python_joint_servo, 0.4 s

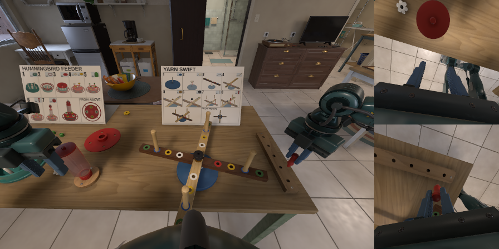R joints 85 71 -83 114 -91 92 -77, 403 -325 988, 1 0 -100, -86 -51 -1, 17. L joints 102 90 -89 133 -81 100 -131, 296 351 1042, 0 0 -100, 10 -100 0, 48. Torso joints 415. Base. Camera 114 3 1353, 77 3 -64, 4 -100 0
right.servo_j([1.480, 1.239, -1.445, 1.995, -1.587, 1.613, -1.349])
right.gripper.move(0.017)
left.servo_j([1.787, 1.573, -1.549, 2.319, -1.411, 1.746, -2.286])
left.gripper.move(0.048)
torso.move(0.415)
base.move(0.000, 0.000, 0.000)

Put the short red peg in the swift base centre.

right.servo_j([1.541, 0.941, -1.447, 1.785, -1.574, 1.668, -1.261])
right.gripper.move(0.000)
left.servo_j([1.786, 1.574, -1.550, 2.320, -1.413, 1.745, -2.287])
